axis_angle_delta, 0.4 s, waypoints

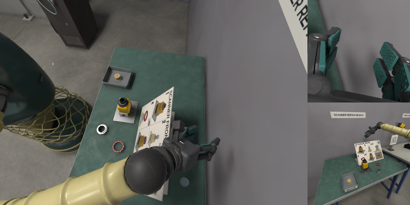R 962 -519 345, 77 31 -55, 58 -70 42, 66. Camera 792 -607 813, 7 44 -89, 99 -12 2

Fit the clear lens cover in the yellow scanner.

position: -1.5 -13.1 -5.6; rotation: 0.65 0.44 0.62 14.1
